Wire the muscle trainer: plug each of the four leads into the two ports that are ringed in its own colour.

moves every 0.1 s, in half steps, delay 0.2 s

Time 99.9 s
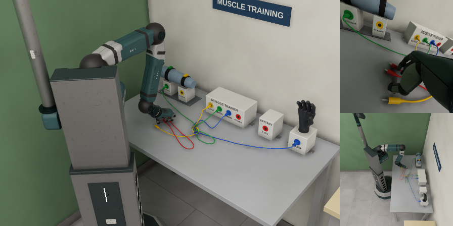C534 R476803678489594532593498535012t517528607i517568608m506543574e473671665

Ri498505504
R498502504i498504504
R498486502
R501466494498504504500i499503503
R506448477500508502500i500499499
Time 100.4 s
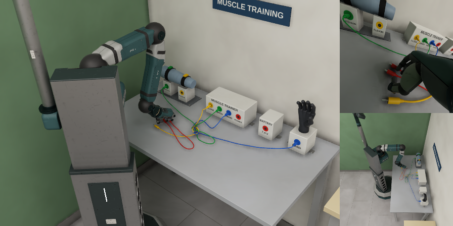C534 R476802678489594532594499535013t517528607i516570612m506543574e473669664

R511448469500510500500i501495496
R511466467500510500500i501495496
R510484475500508500500
hold
Ri500499499
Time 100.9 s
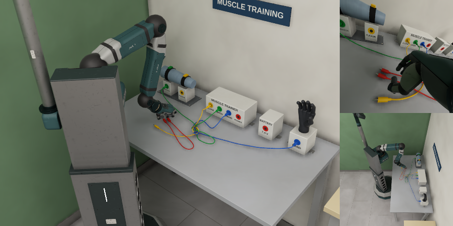C534 R478792671490594533596500528011t517528607i517566609m506543574e476659659

hold
hold
R493514513498494500500
R486528525496488498500
R485538532496484498500
R487540531496486498500
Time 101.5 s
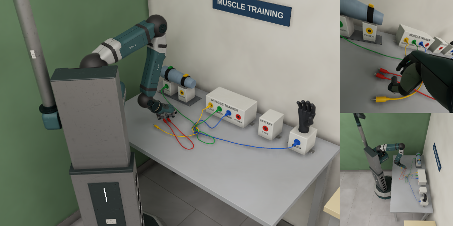C534 R478794673490594532595500531011t517529607i517565608m506543574e475662661

R490536521498490500500
R493532511
R496526504500498500500
R500520502
R504514502
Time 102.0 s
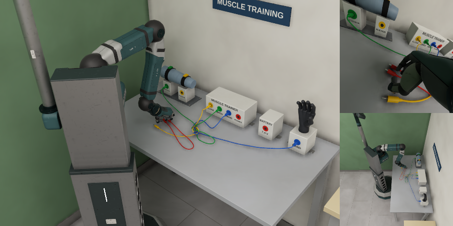C534 R475803678488595529592500539011t517529607i517565608m506543574e472670665

R506514503t500505500i500497502
R504516502
Ri499499503
R496516500t500503500i499499504
Rt500502500i499500504
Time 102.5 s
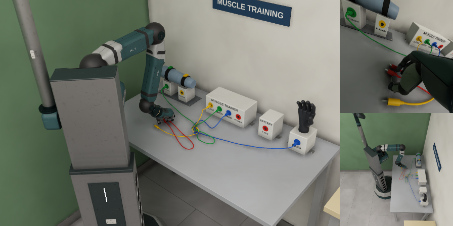C534 R477804679490595529592498539003t517532607i519558604m506543574e473671665

Rt500502500i499500504
Rt500503500i499500504
Rt500499500i499500504
hold
R494518501i499499503
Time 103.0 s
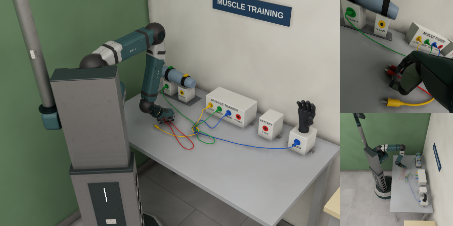C534 R477804679490595529592498539000t517535607i519554604m506543574e473671665

Rt500495499i498513503
R492516499t500494499i497516504
R494514499t500495499i497518504
R496512500t500499500i497516506
R498510502i497513506
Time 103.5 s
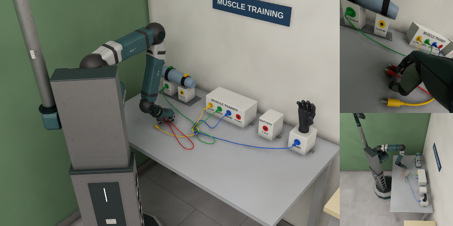C534 R477804679490595529592498539008t517529606i519560604m506543574e473671665

R496510502
R496510502i498508506
R496508502i498506506
R498506502
Ri498504505
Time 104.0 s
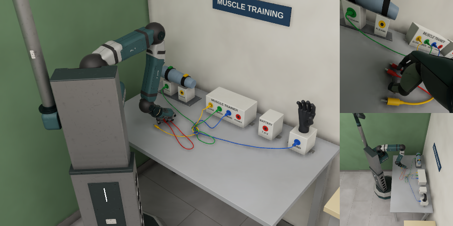C534 R476804678490595529592498539012t517529606i518568606m506543574e473670665

hold
Ri498504504
Ri498503504
R498506502
R498492502498502504500i499503503
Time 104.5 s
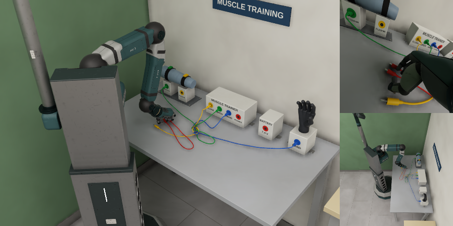C534 R476803678490595529592498539011t517529606i517567609m506543574e473670665

R500474498i499502502
R507454483498506502500
R511444471500510502500i501496497
R513458467500510500500i501496496
R511478471500508500500
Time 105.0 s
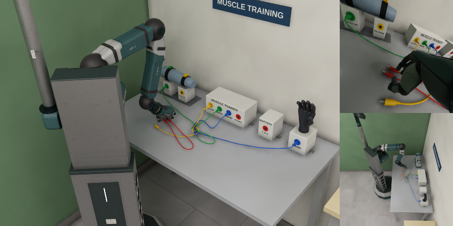C534 R477797676489595529593500536012t517529606i516569612m506543574e474661662

R507492483500506500500
hold
hold
R498504502
R493514513500496500500
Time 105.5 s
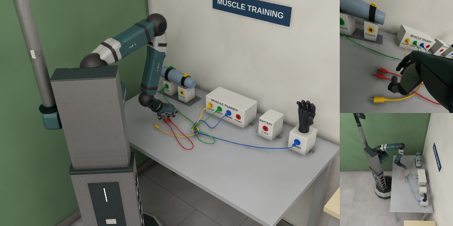C534 R479792671490595530595500531011t517529606i517566608m506543574e476658659

R488526523500492500500
R485536530500490500500
R485538530500490500500
R490536521500492500500
R493532513
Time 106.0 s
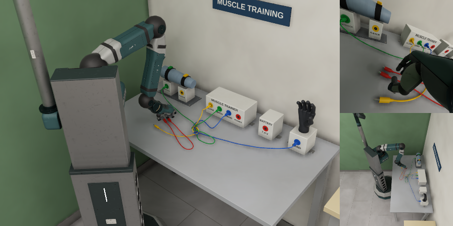C534 R477798676489595529593500536010t517529606i517566608m506543574e473665663

R496526504
R500520502
R504514502
R504514504t500503500i500497501
R502516504
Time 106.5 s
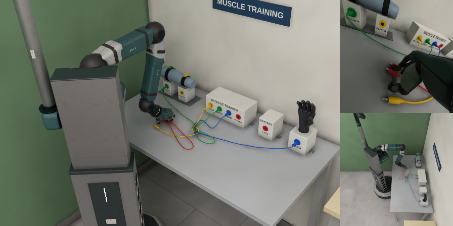C534 R476804678489595529592499539010t517529606i518564606m506543574e473670665

R500516502t500503500i499498503
R496516500t500503500i499499503
Rt500503500i499499504
Rt500503500
R494518501t500503500i499499503
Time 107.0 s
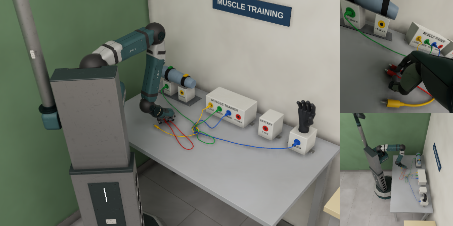C534 R477804679490595530592498539002t517533607i519557604m506543574e473671665

Rt501503500i500499503
Rt501501499i500502502
Rt501503497i500501501m500500498
hold
R492514503t500500499i499503503m500500499
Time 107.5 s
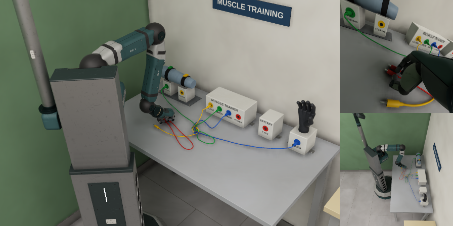C534 R477804679490595530592498539000t518535607i519555605m506543574e473671665

R492512501t499495501i498508504m500500501
Rt499492503i498510504m500500502
R494510503i498510504
R496510502t500496500i498510504
R496508502i498508504
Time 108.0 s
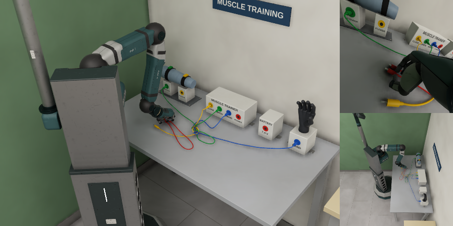C534 R477804679490595529592498539005t517531607i519560604m506543574e473670665

R496506502i497508505
R498506500i497507505
R498506500
Ri498505504
hold
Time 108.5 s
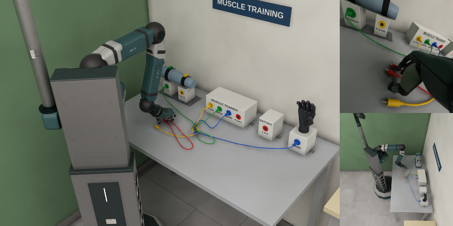C534 R477804679489595529592498539011t517529606i518566607m506543574e473670665

hold
hold
R498492500
R500474498498502504500
R507454485500506502500i499500501
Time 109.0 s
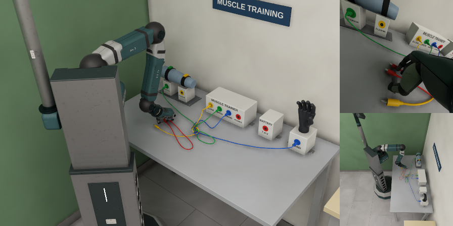C534 R476803679489595529592499539011t517529606i517566608m506543574e473669665

R511444471500510500500i501496498
R513456467500510500500i501495497
R511476471500508500500
R507490483498506500500
R503498492
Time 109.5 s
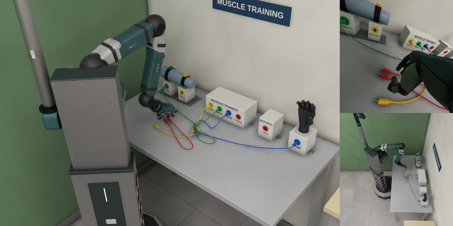C534 R479793673490595530594500533011t517528606i517566608m506543574e475658659

hold
R500502500500500500500
hold
R500500500
R497506506500498500500
R490520519500494500500
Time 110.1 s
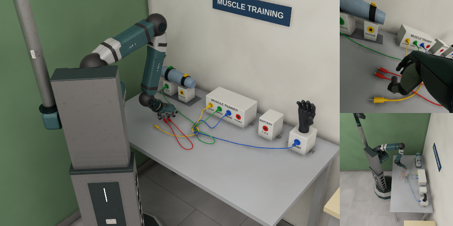C534 R479792671490595529595500531011t517528606i517565608m506543574e476658659

R485532530500490500500
R483538532500490500500
R486538525500492500500
R492536517
R497530508500498500500
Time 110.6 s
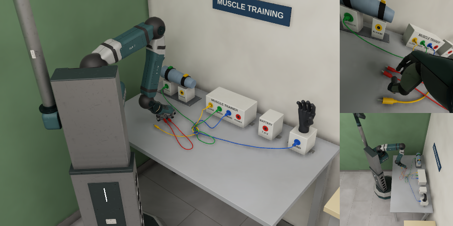C534 R476800678488595528593500538011t517528606i517565608m506543574e473665664

R498522502
R502516502
R504516502
R504516504t500503500i500498502
R500516502
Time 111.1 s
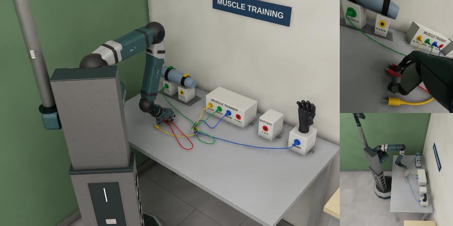C534 R476804679489595529592499539009t517528606i518562605m506543574e473670665

R498516500t500503500i499499503
R496516500t500503500i499500504
Rt500503500i499500504
Rt500504500i499500504
Rt500504500i499500504
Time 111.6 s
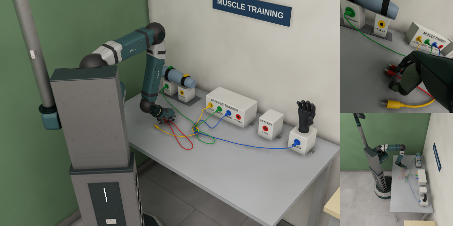C534 R477804679490595529592498539001t517533606i519556604m506543574e473670665

Rt500504500i499500504
Rt500500499i499503503
Rt501505497i500499501m500500498
Rt501509494i500496499
Rt501506496i500498500m500500498
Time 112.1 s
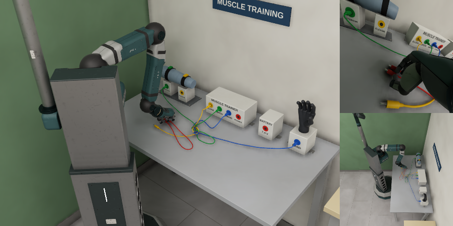C534 R477804679490595529592498539000t517535606i519555604m506543574e473670665

R492514501t500498500i499505502
R492512501t500490503i498511505m500500502
R494510501t500490504i498512505
Rt500492503i498512505
R496508500t500496501i498512506
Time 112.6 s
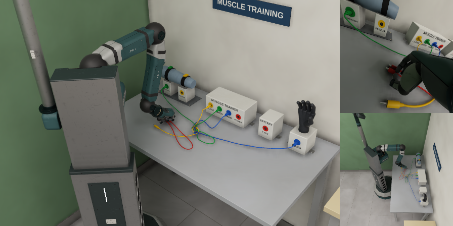C534 R477804679489595529592499539003t518533606i519558603m506543574e473670665

R496506500i497510506
Ri497509506
R496506500i498508506
Ri498507506
hold
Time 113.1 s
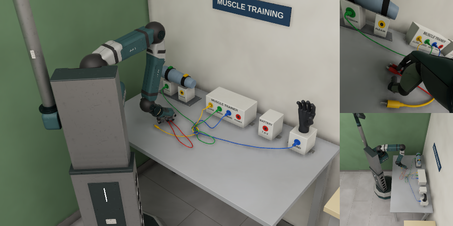C534 R477804679489595529592499539011t518529607i517568607m506543574e473669665

Ri499503504
Ri499502503
R498508502
R498494500i499502502
R500478498
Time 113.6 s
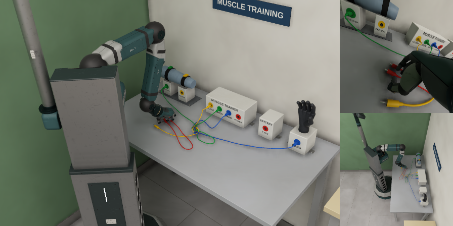C534 R477803679489595529592499539012t518529607i517567609m506543574e473669665

R505458488500506502500i500499500
R510444473500510502500i501497498
R513454467500510500500i501496497
R513474469500510500500
R508490481
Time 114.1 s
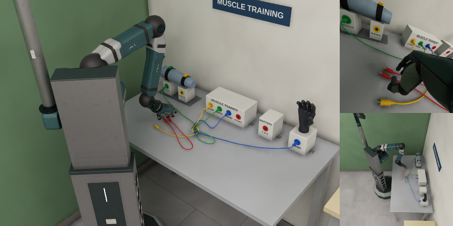C534 R479793674490595529594500534011t518529607i517567609m506543574e474659660

hold
R500500498
hold
R500502500
R495512511500496500500
R488526523500492500500
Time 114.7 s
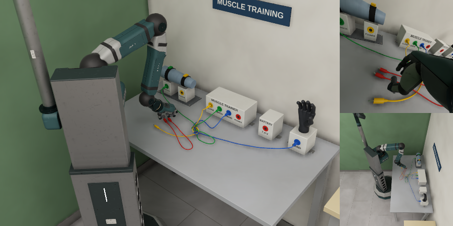C534 R480792672490595530595500531011t518529607i517565608m506543574e476658659

R483536532500490500500
R483538532500490500500
R488536521500492500500
R493532513
R497526506
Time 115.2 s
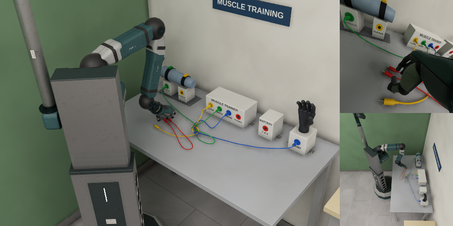C534 R476801678488595528592500538011t518529607i517565608m506543574e473666664

R500520502
R504514502
R504516502t500503500i500496501
R504516502
R500516502t500503499i500498502
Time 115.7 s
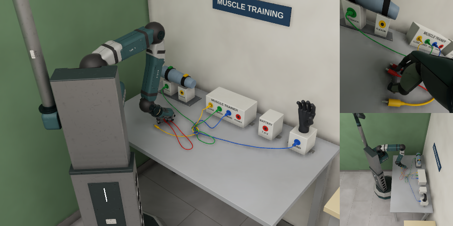C534 R477804679489595529592498539008t518529607i519561605m506543574e473670665

R496516500t500503500i500499503
Rt500503500i500499503
R494518501t499504500i499499503
R494518501t499504500i499499503
Rt500504500i499499503
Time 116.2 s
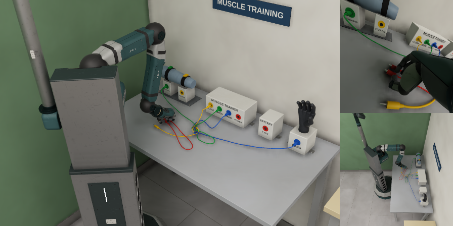C534 R478804679490595530592497539001t518534607i519556605m506543574e473670665

Rt501503498i500500501m500500499
Rm500500498
Rt501502498
R492516501t499500500m500500501
R492514501t499498501i499501501
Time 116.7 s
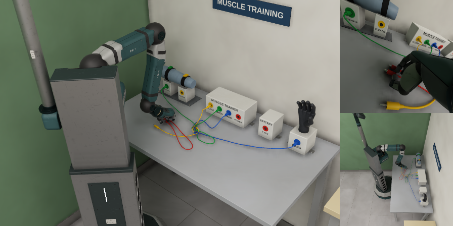C534 R478804679490595530592498539000t518535606i520556605m506543573e473670665

R492512501t499495501i499504501
Rt500493501i499507501
R494510499t500495500i498509503
R496508500i498509504
R496504500i497509505
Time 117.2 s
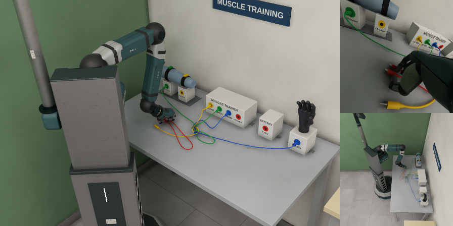C534 R477804679489595529592498539007t517530607i519560604m506543574e473670665

Ri497509506
R498504500
R498506500
Ri498505504
Rt500500499
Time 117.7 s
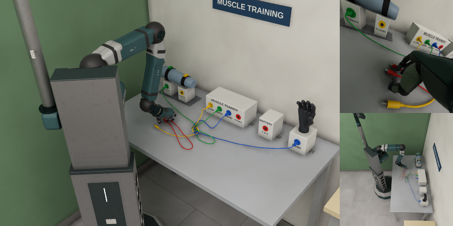C534 R477804679489595529592499539011t517529607i517566608m506543574e473669665

Ri498503503
R498504500
R498490500
R502472498498502504500i499502502
R509452493500504502500i500499499
R517446486500508500500i501496497
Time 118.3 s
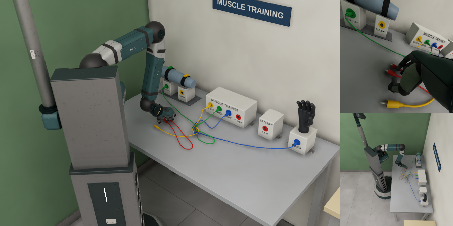C534 R477802679489595528592499539012t517529606i516569611m506543574e473666664

R521460484500508500500
R519478486500506500500
R511490491500504500500
hold
hold
